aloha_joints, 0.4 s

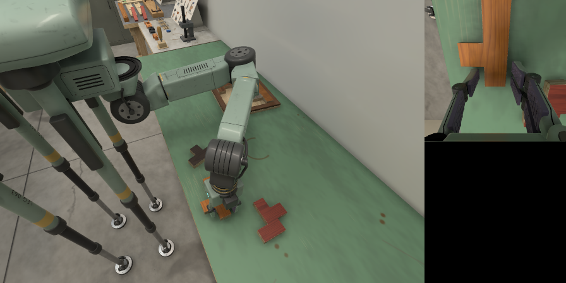R joints 2 98 86 127 81 89 140, 382 -347 30, 0 0 -100, 100 1 0, 52. Torso joints 561. Base. Camera 270 -562 598, 24 62 -75, 92 -39 -2
[0.031, 1.706, 1.503, 2.219, 1.422, 1.546, 2.450, 0.44, 0.561, 0.000, 0.000, 0.000]

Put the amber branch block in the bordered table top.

[0.031, 1.706, 1.503, 2.219, 1.423, 1.546, 2.450, 0.05, 0.561, 0.000, 0.000, 0.000]
